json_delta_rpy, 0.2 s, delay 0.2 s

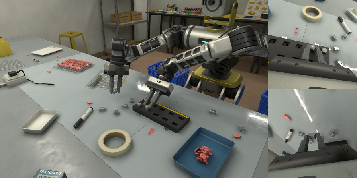R 558 -234 70, 30 10 -95, -93 25 -27, 27. L 525 -55 47, 76 0 -64, 0 -100 0, 18. Base. Camera 1046 352 486, -64 -60 -48, -68 73 -2

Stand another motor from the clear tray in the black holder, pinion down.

{"right": {"grip": 0.00}, "left": {"position": {"x": 0.0, "y": -0.1, "z": -1.7}, "grip": 0.00}}
